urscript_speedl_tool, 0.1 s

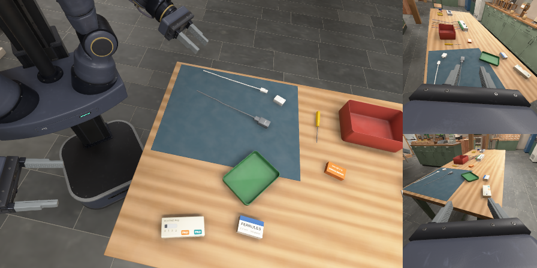R -299 523 179, 93 33 17, 19 -4 -98, 84. L 23 467 612, 76 39 -51, -53 -8 -85, 46. Camera 708, 5 85 52, 100 -6 0

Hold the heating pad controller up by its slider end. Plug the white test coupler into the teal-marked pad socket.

speedl(in_tool([-0.008, 0.094, 0.225, -0.07, -0.59, 0.11]), a=5) # right
rq_move(60) # right
speedl(in_tool([-0.031, -0.127, 0.224, 0.80, -0.65, -0.50]), a=5) # left
rq_move(149) # left
